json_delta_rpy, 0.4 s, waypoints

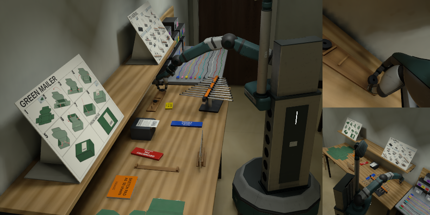R 416 666 34, 0 0 -100, 49 87 0, 11, tips 15 29 124, 16 66 125, 7 44 70. Base. Camera -1791 971 1025, 88 -12 -45, -16 -98 -7

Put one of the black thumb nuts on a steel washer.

{"arm": {"position": {"x": -34.9, "y": -27.6, "z": 45.2}, "rotation": {"roll": -0.1, "pitch": 0.2, "yaw": 1.2}, "grip": 0.00, "thumb": {"thumb_x": 1.2, "thumb_y": 10.7, "thumb_z": -2.7}, "index": {"index_x": 1.2, "index_y": -10.3, "index_z": -2.7}, "middle": {"middle_x": 0.0, "middle_y": 0.1, "middle_z": -4.8}}}
